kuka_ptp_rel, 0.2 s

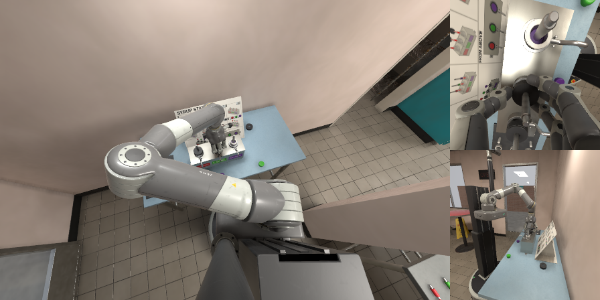R joints -87 67 -70 125 60 72 103, 433 204 162, 0 0 -100, -91 -42 0, 49, tips 0 -36 175, 30 11 176, 0 37 178, -30 21 181. Torso joints 883. Base. Head 0 63. Camera 4 156 944, 45 0 -89, -1 -100 0

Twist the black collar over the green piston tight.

GRIP(52.9)
SET_thumb({thumb_x 0.0, thumb_y -4.9, thumb_z 0.5})
SET_index({index_x 0.0, index_y 1.5, index_z -0.2})
SET_middle({middle_x 0.0, middle_y 4.4, middle_z 0.5})
SET_ring({ring_x 0.0, ring_y 5.4, ring_z 0.7})
